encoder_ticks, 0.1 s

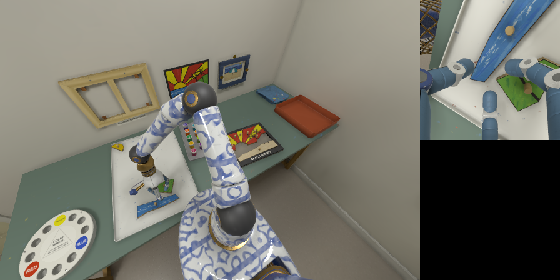R joints 13 47 52 119 -35 49 67, 337 202 94, -29 2 -96, 95 -10 -29, 39, tips 0 -28 147, 24 14 146, -24 14 146. Torso joints 582. Base. Head -29 51. Camera 7 114 800, 55 -31 -78, -48 -87 0
2190,2586,2643,3397,1652,2604,2812,39,0,-28,147,24,14,146,-24,14,146,582,0,0,2048,1718,2627

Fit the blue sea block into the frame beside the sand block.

2121,2626,2649,3348,1630,2637,2794,40,0,-27,147,24,14,146,-25,14,146,582,0,0,2048,1718,2626
